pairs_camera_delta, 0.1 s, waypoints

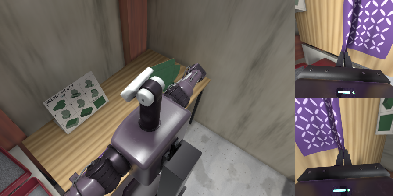R -58 133 1428, -40 31 87, -66 -75 -4, 3. L -409 492 1127, -40 30 86, 66 75 5, 3. Base. Camera 2073, 1 -64 -77

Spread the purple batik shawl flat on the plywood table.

R: position x=+14 y=+11 z=-1 rotation rx=+1.7 ry=-1.4 rz=+1.2 grip=+2 | L: position x=+13 y=+11 z=-1 rotation rx=+1.7 ry=-1.4 rz=+1.2 grip=+2 | base forward=+0 left=+0 turn_left=+0.0
